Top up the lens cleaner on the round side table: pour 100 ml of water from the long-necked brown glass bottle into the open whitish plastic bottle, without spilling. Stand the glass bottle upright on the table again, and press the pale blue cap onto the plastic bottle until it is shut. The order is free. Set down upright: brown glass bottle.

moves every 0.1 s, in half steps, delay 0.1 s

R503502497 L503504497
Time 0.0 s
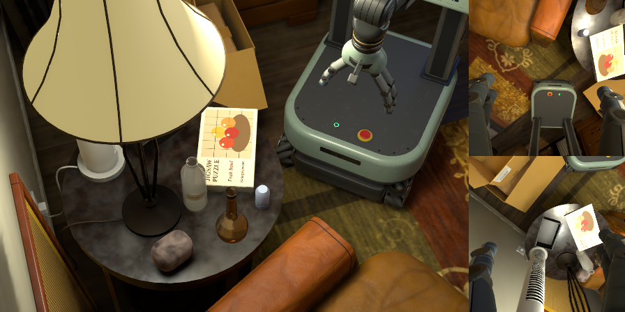C555 R458808601500600500589500455126t500425646i512574647m488574647e478758610 L560814511500600500411500545126t500575645i512426647m488426647e574764527

R500504497 L500506497
R500512497e490508526 L500512497e490498526
R500522497e490520526 L500524497e490510523
R500536497e492534525 L500536497e490522526
R501548496e492544525 L500548497e490534526
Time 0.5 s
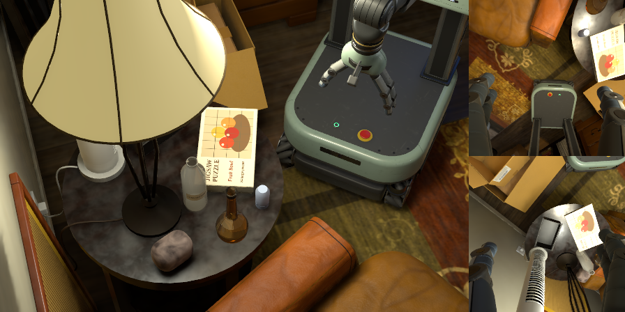C555 R458809601500600500589500455126t500425646i512574647m488574647e478759610 L560816511500600500411500545126t500575645i512426647m488426647e574765527

R501560496e492556525 L500560497e490544526
R501570496e492564525 L501570499e492554527
R501568499e492564525 L501570499e493554526
R501562499e492558525 L503564497e493548526
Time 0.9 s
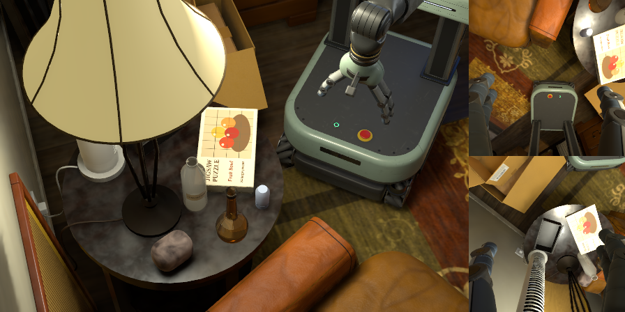C555 R458818601500600500589500455126t500425646i512574647m488574647e478767610 L559825511500600500411500545126t500575645i512426647m488426647e574773527

R501550499e492548525 L501554496e492538525
R500548497e492546525 L501550496e492536525
R500552497e490550523 L500554497e492540525
R500558497e490556523 L500558497e492544525
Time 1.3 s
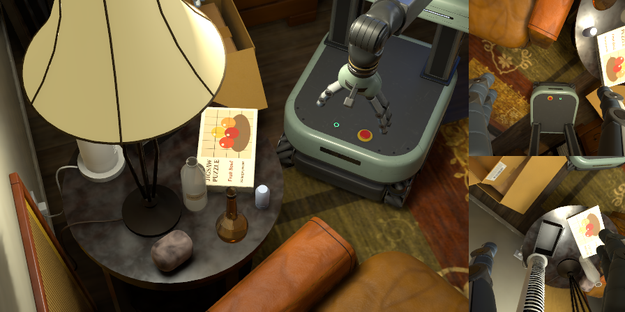C555 R458826601500600500589500455126t500425646i512574647m488574647e478775611 L560833511500600500411500545126t500575645i512426647m488426647e574781527

R500564497e493562523 L501566499e492552525
R501566496e493564523 L501568499e492554525
R501568496e493564523 L501570499e492554525
R503560497e493558523 L500562497e492546525
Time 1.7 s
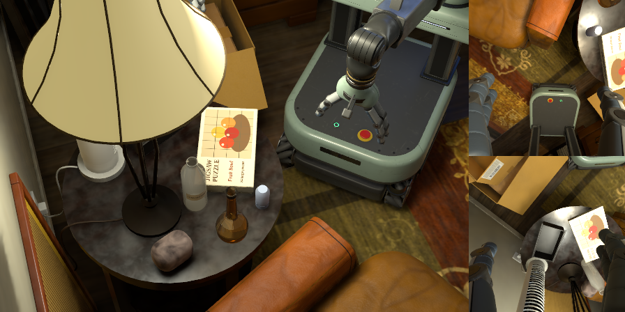C555 R458836601500600500589500455126t500425646i512574647m488574647e478784611 L560842511500600500411500545126t500575645i512426647m488426647e574790527

R501564499e493560523 L500564497e492548525
R501560499e493558523 L500562497e491546522
R500556497e491552522 L500556497e493542523
R500556497e491552522 L500556497e491542522
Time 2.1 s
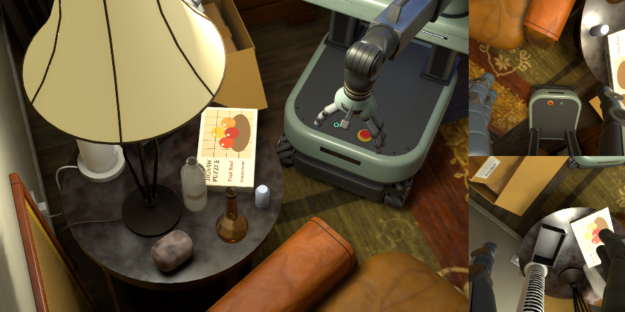C555 R459845601500600500589500455126t500425646i512574647m488574647e478794611 L560852511500600500411500545126t500575645i512426647m488426647e574800527

R500550497e491548522 L500552497e491538522
R500556497e491552522 L501558499e493544523
R500556497e493554520 L501558499e493544523
R501560496e493556520 L501560499e493546523
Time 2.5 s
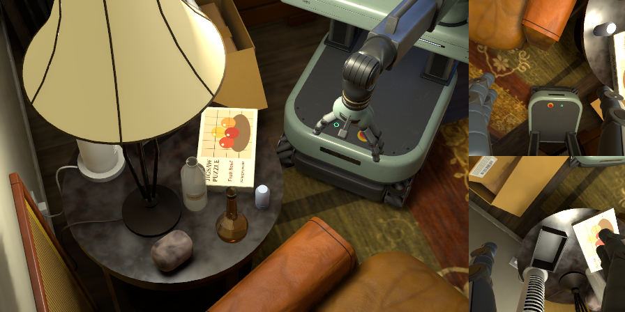C555 R458853601500600500589500455126t500425646i512574647m488574647e478802611 L559859511500600500411500545126t500575645i512426647m488426647e574807527

R503560497e493556520 L500560497e493546523
R501556499e493554520 L500558497e493544520
R501556499e493554520 L500558497e493544520
R500556497e493552520 L501558499e494544522
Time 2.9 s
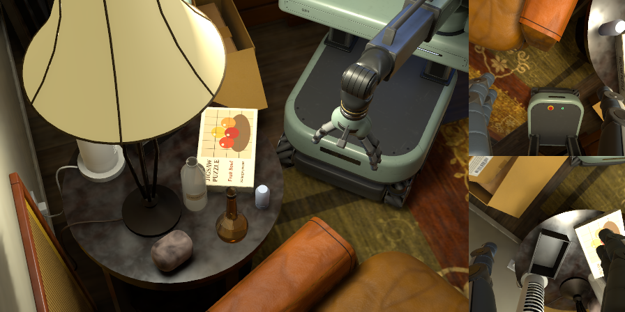C555 R459862601500600500589500455126t500425646i512574647m488574647e478810611 L559868511500600500411500545126t500575645i512426647m488426647e574816528

R500552497e493550520 L501552499e493540520
R500542497e491540519 L503542497e493530520
R501530499e493528520 L501530496e493518520
hold
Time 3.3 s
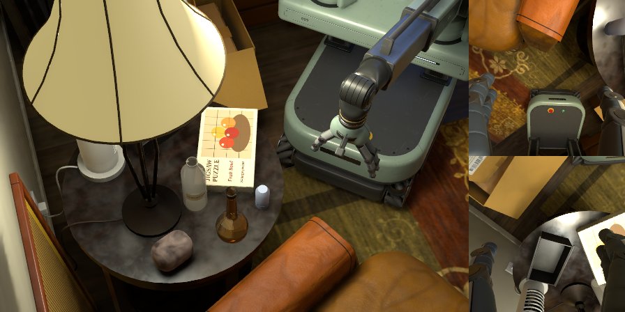C555 R458869601500600500589500455126t500425646i512574647m488574647e478818611 L560875511500600500411500545126t500575645i512426647m488426647e574824528

hold
L501506499
hold
hold
hold
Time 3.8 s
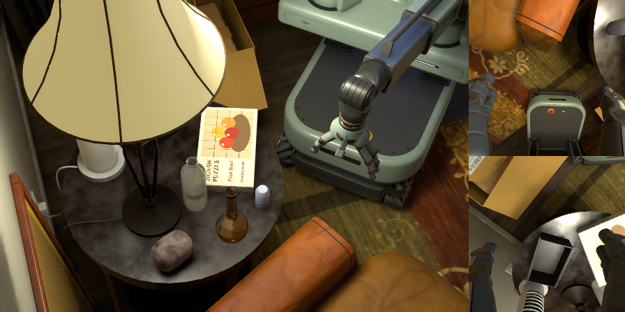C555 R459870601500600500589500455126t500425646i512574647m488574647e478820611 L560876511500600500411500545126t500575645i512426647m488426647e574826527

L485506492496506504500t500492500i500509500m500509500
L471506488492510512500t500488500i500512500m500512500
L452506479484518521500t500489500i500511500m500511500
L440504474479524527500t500491500i500509500m500509500
L430504470476528530500t500494500i500504500m500504500
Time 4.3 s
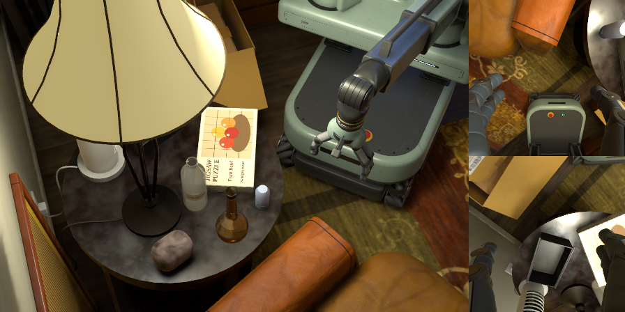C555 R459870601500600500589500455126t500425646i512574647m488574647e478820611 L556877509495600496413498549110t500564646i512437647m488437647e573826528

L424504468472530531500t500498500i500499500m500499500
L422506468474530533500t500498501i500505500m500505500
L420506466472530534500t500500499i500502500m500502500
L420506466472530534500t500495500i500505500m500505500
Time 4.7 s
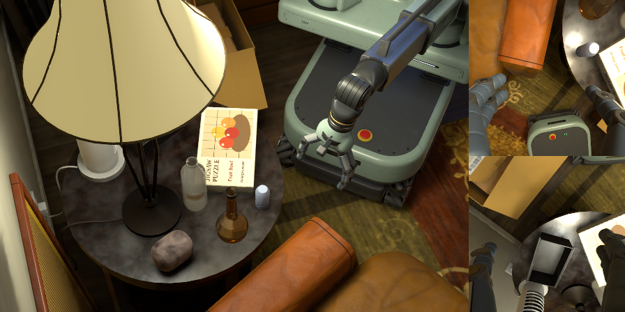C555 R459870601500600500589500455126t500425646i512574647m488574647e478820611 L545877505478596485422492562101t500559646i512441647m488441647e572828530

L420506466472530534500t500483500i500513501m500513501
L420506466472530534500t500497500i500503500m500503500
L420506466472532534500t500505499i500496499m500496499
L420508466472532534500
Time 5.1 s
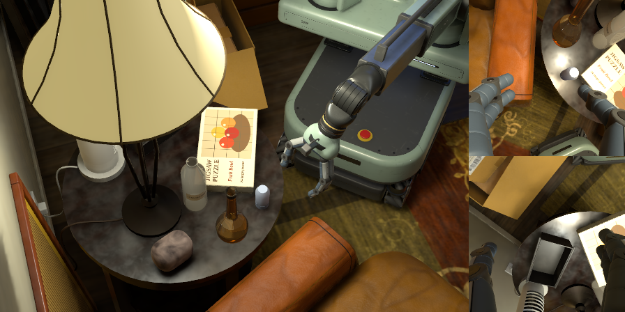C555 R459870601500600500589500455126t500425646i512574647m488574647e478820611 L532877499459588477435489575081t500549646i512451648m488451648e571833530

L421512465472532534500
L427524467472530534500i500498500m500498500
L433540470472530534500
L443564474472528534500
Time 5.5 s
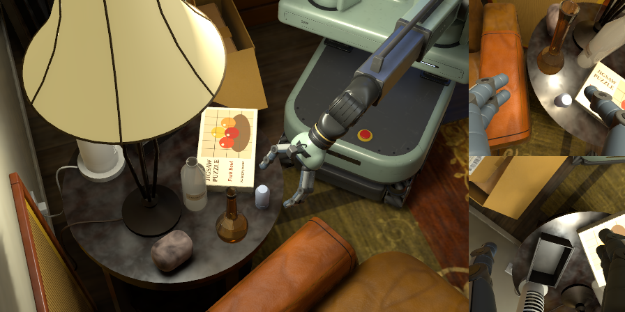C555 R459870601500600500589500455126t500425646i512574647m488574647e478820611 L519878494440575474451491587097t500558645i512443646m488443646e570840528

L451584477474528533500
L462592482476524530500
L472584486480520522500
R500502497 L484560491487514515500
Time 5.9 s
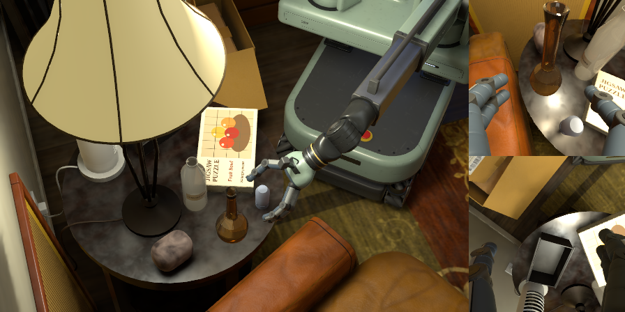C555 R459870601500600500589500455126t500425646i512574647m488574647e478820611 L510888491424560475466497594098t500558645i512443647m488443647e571856525

L493536493
hold
hold
hold
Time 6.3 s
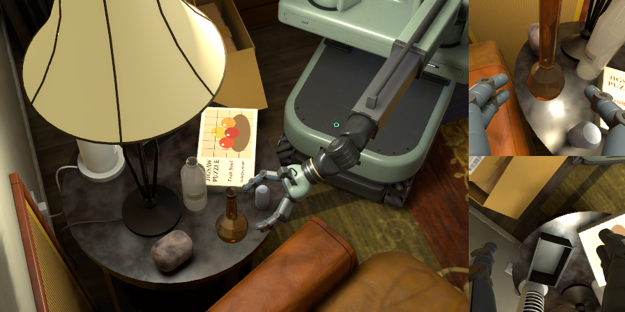C555 R458870601500600500589500455126t500425646i512574647m488574647e478820611 L507895490419553476472500596098t500558645i512443647m488443647e571866523

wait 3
L499506499
hold
hold
L491516495
L481528491
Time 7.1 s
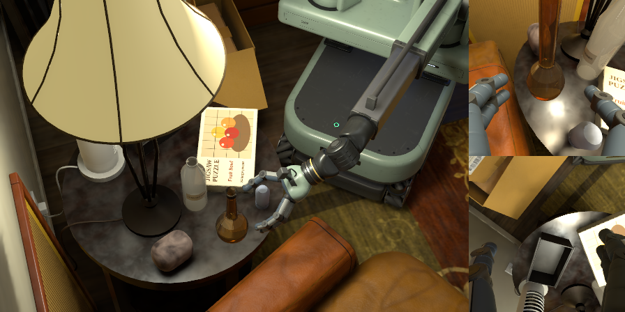C555 R458870601500600500589500455126t500425646i512574647m488574647e478820611 L507895490419553476472500596098t500558645i512443647m488443647e571866523

L467544486
L456552483t500495500i500505500m500505500
L455556481t500491501i500505501m500505501
L456552483t500496500i500504500m500504500
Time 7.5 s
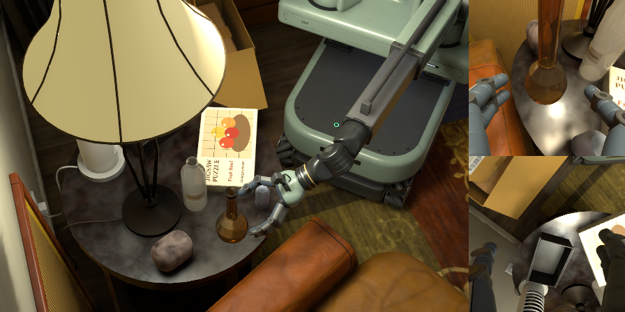C555 R458870601500600500589500455126t500425646i512574647m488574647e478820611 L503900489419553476472500596096t500557645i512444647m488444647e567870522

L464546487t500492501i500506501m500506501
L470538489t500501500i500503500m500503500
L478530491t500500499i500504500m500504500
L484524494t500500499i500503499m500503499
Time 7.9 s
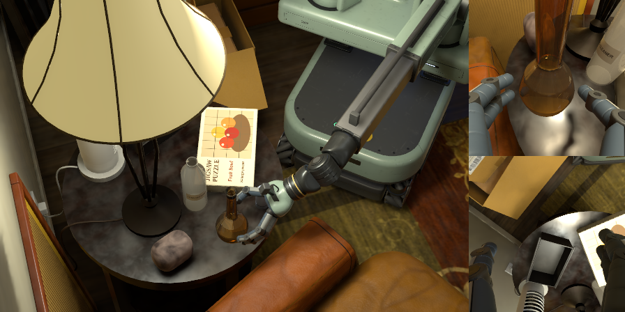C555 R458870601500600500589500455126t500425646i512574647m488574647e478820611 L497906487419553476472500596082t500549646i512450647m488450647e562876519

L490518496t500497500i500504500m500504500
Lt500496500i500504500m500504500
Lt500496500i500505500m500505500
Lt500497500
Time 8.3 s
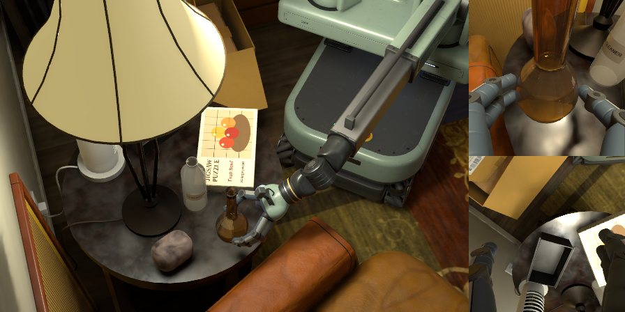C555 R458870601500600500589500455126t500425646i512574647m488574647e478820611 L495909486419553476472500596077t500548645i512454647m488454647e560878519

Lt500502500i500505500m500505500
Li500505500m500499500
Lt500495500i500503500m500503500
Lt500483499i500511499m500511499
